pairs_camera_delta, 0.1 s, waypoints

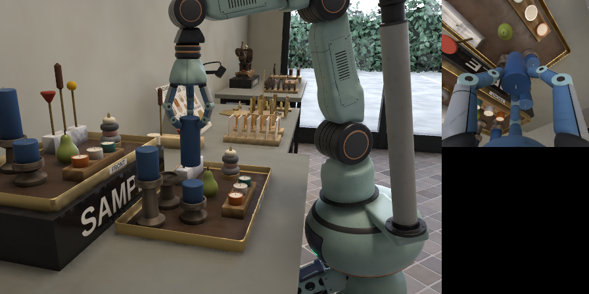R -76 -62 870, 0 96 28, 3 28 -96, 44, tips 0 -29 146, 27 16 146, -26 15 146. Base. Camera 428, 1 -96 -29

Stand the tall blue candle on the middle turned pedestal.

position x=-55 y=+6 z=+12 rotation rx=+1.0 ry=-0.6 rz=+0.6 grip=-15 thumb thumb_x=+0 thumb_y=+12 thumb_z=-4 index index_x=-15 index_y=-9 index_z=-7 middle middle_x=+15 middle_y=-9 middle_z=-6 | base forward=-1 left=+0 turn_left=+0.0
